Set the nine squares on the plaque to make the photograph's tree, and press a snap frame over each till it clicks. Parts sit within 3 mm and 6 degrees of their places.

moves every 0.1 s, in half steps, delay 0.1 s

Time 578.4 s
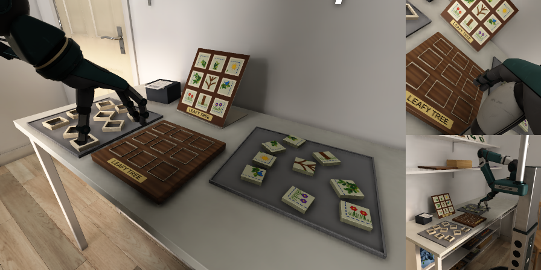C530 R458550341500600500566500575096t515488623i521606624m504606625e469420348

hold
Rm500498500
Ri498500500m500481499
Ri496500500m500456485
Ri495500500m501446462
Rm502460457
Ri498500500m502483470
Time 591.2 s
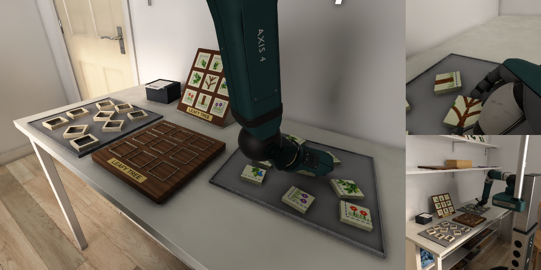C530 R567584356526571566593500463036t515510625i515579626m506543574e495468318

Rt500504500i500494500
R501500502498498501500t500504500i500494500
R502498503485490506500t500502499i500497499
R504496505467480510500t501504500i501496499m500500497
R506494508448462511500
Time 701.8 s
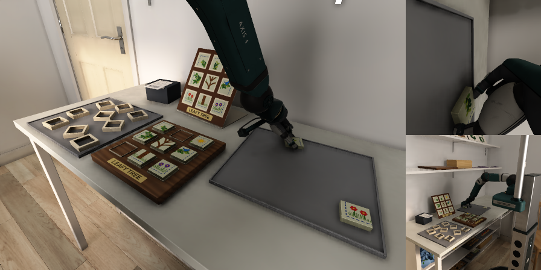C530 R570584388566574484523500597029t514517624i515578625m507544567e486475335

R500500500500500500500
Rt500503500i500496500
Rt500501500i500499500
R500502500t500499500i500501500
Rt500497500i500503500
R500498500t500495500i500505500
R500492500t500493500i500507500m500500503
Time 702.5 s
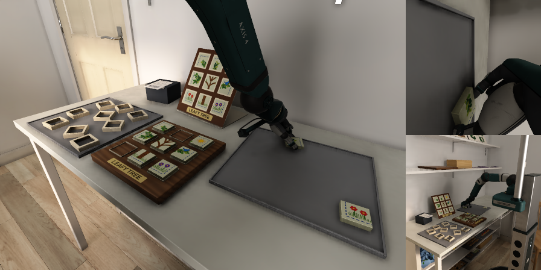C530 R570584388566574484523500597032t514515624i515580626m507544567e486475335

R502488499501502502500t501495500i501504500m500499505
R504480499504510515500m500499505
R507474500511522532500
R510476500519542548500m500500502
R512484499527558560500
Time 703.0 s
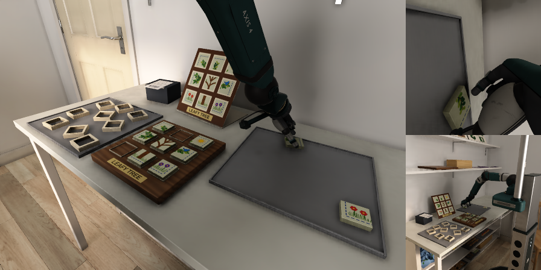C530 R571581388557581482530500595040t515509624i515585626m507543573e486471335

R513492498536570558500
R512496496541578552500
R510498493547582543500
R506498491551584535500
R504500489558584527500
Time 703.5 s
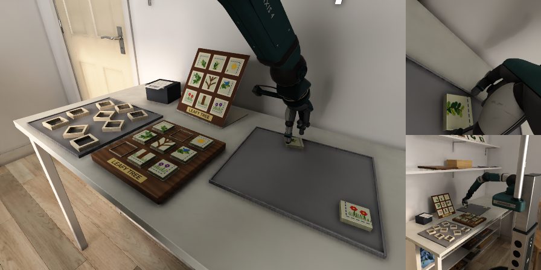C530 R571579387504600496581499559041t515508624i516585626m507543574e488475332

R502502486563582521500
R499506486568576511500
R495506486572566503500
R493506488563550498500
R496506491549534496500
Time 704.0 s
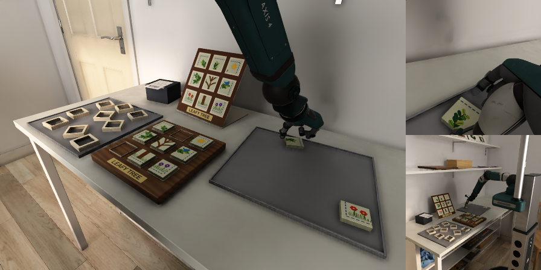C530 R572579386504586551600499493041t515508624i516585626m507543574e489471329

R499504496529518496500
hold
R500500500
hold
R500502500t500506500i500496500
R501510502502500499500
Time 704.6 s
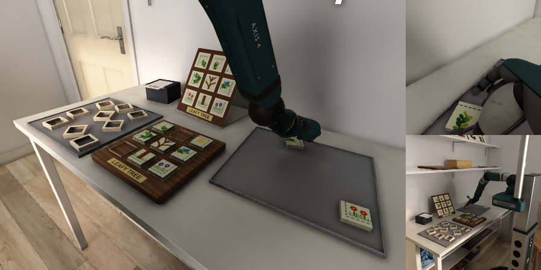C530 R571579386516571568597500477041t515508624i516585626m507543574e490473329

R504518502504502499500i500496500
R504522502504502499500t500504500i500495500
R503520500i500495500
Rt500503500i500495500
R500504500t500499500i500499500
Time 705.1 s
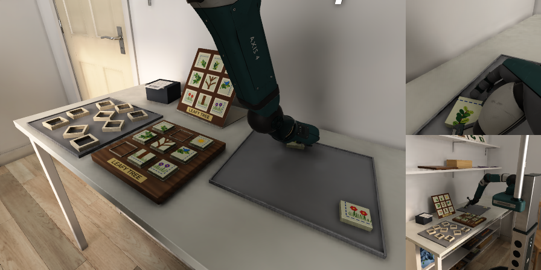C530 R572584386517570570597500476030t515515624i516578626m507543574e490478329

Rt500504500i500496499m500500499
R500502500497498500500m500500497
R501498502482490503500t500505500i500495500
R504496505465480506500m500500497
R506494508448464507500m500500497
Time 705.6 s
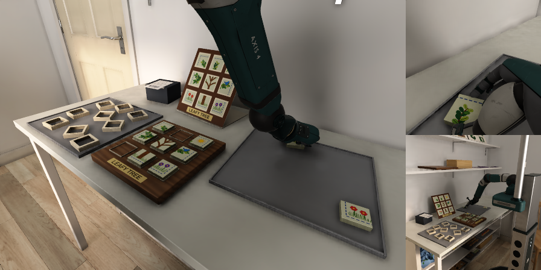C530 R572584386513575564598500480030t516516624i515577625m507543571e490478329

R506494511435448503500
R504494512432436496500
R501496512436428491500t498504499m500501498
R498498511442424483500
R496498511449426478500
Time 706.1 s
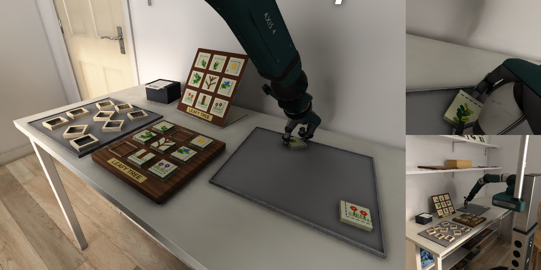C530 R573584387495599515595500532030t515515624i515577626m507544568e489478330

R496498508460438477500
R496500505473454480500t501505500
R497500502486476488500
R498500501495492496500
hold
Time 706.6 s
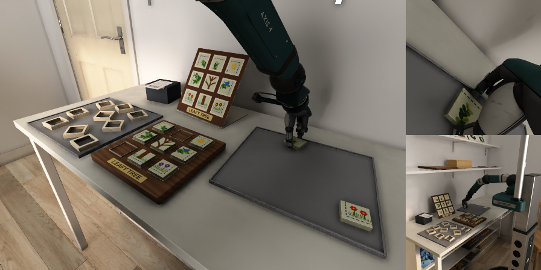C530 R572584387510599490573500568030t515516624i515577626m507544567e487480332

R500500500500500500500
R500500500
hold
R500498500
R500484500
